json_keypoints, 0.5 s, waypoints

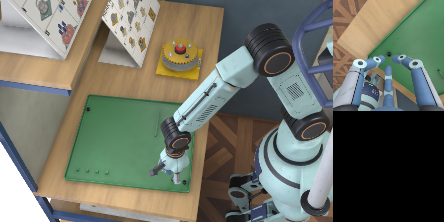R 360 178 57, -1 0 -100, 34 -94 0, 20, tips 0 -18 147, 16 9 147, -15 8 146. Base. Camera 290 795 1255, 9 -59 -81, -98 -17 1
{"arm": {"points": [360.4, 178.2, 176.9, 352.7, 196.5, 56.9, 366.3, 159.3, 56.9], "thumb": [0.0, -18.1, 146.8], "index": [15.6, 9.1, 147.0], "middle": [-15.2, 8.5, 146.4]}, "base": [0.0, 0.0, 0.000]}

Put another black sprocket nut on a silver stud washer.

{"arm": {"points": [362.8, 177.8, 138.4, 354.2, 195.9, 18.4, 369.7, 159.0, 18.4], "index": [15.8, 9.3, 147.1], "middle": [-15.1, 8.6, 146.8]}, "base": [0.0, 0.1, 0.000]}
